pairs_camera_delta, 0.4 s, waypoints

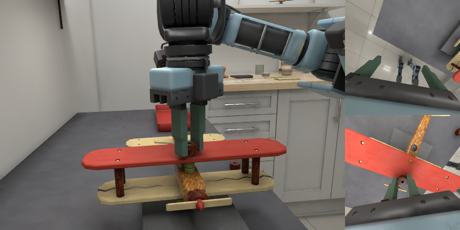R 26 47 429, 3 97 22, 74 -17 65, 24. L 222 38 190, 3 97 23, -36 -20 91, 110. Base. Camera 288, -3 -97 -22

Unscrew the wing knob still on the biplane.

R: position x=+0 y=+0 z=+0 rotation rx=-1.6 ry=-51.3 rz=-11.8 grip=-24 | L: position x=+0 y=+0 z=+0
